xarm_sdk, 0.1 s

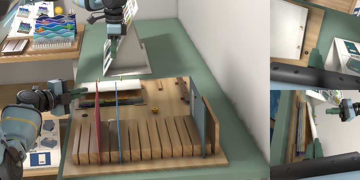R 328 198 56, 80 60 -9, 0 16 99, 2. L 435 379 119, -9 0 -100, 0 100 0, 0. Base. Camera 446 -1199 628, 4 92 -38, 100 -6 -5
right.set_servo_cartesian([328.0, 198.1, 56.0, 95.4, 7.5, 127.7])
right.set_gripper_position(18)
left.set_servo_cartesian([435.3, 379.3, 118.6, -179.8, -5.2, 180.0])
left.set_gripper_position(0)
base.move(0.0, 0.0, 0.0)

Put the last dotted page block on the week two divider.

right.set_servo_cartesian([328.1, 197.9, 56.2, 95.4, 7.4, 127.6])
right.set_gripper_position(111)
left.set_servo_cartesian([435.2, 379.0, 118.7, -179.8, -5.1, 179.9])
left.set_gripper_position(2)
base.move(0.0, -0.1, 0.0)
